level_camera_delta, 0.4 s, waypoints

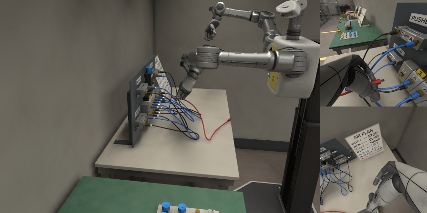R 357 295 2021, 0 66 -75, -51 64 57, 12, tips 16 31 122, 18 71 124, 7 47 80, -11 43 71. L 90 560 1518, -47 86 23, 16 -17 97, 0, tips 18 -38 121, 20 -61 123, 7 -49 68, -11 -46 60. Base. Camera 759, 0 37 93, 100 0 0

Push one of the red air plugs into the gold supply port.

R499500499t500499500i500500500m500500500r500500500 L436560469500501500499t503474488i505525483m500501500r500500500
